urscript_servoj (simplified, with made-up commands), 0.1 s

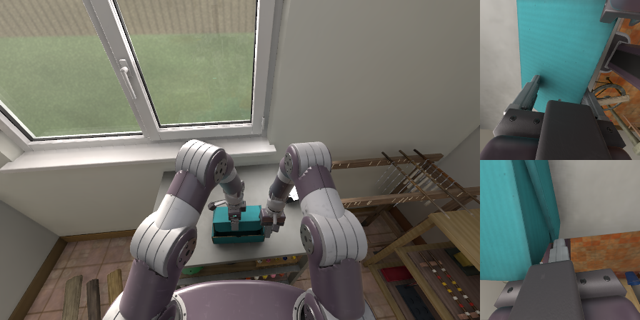R joints -7 45 15 106 18 30 -14, 364 -120 88, -27 12 -96, 4 -99 -14, 0. L joints -25 47 2 109 -1 22 -61, 416 21 122, 0 1 -100, -100 -5 0, 77. Torso joints 793. Base. Camera 24 -1 853, 72 0 -69, 0 -100 0
right: servoj([-0.1152, 0.7883, 0.2608, 1.8531, 0.3163, 0.5178, -0.2437])
right: rq_move(255)
left: servoj([-0.4437, 0.8117, 0.0431, 1.8960, -0.0154, 0.3907, -1.0666])
left: rq_move(47)
set_torso([0.793])
set_base([0.000, 0.000, 0.0000])

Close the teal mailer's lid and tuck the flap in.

right: servoj([-0.1177, 0.7953, 0.2613, 1.8487, 0.3128, 0.5155, -0.2376])
left: servoj([-0.4760, 0.7880, 0.0991, 1.9524, -0.2423, 0.2321, -0.8155])
left: rq_move(48)
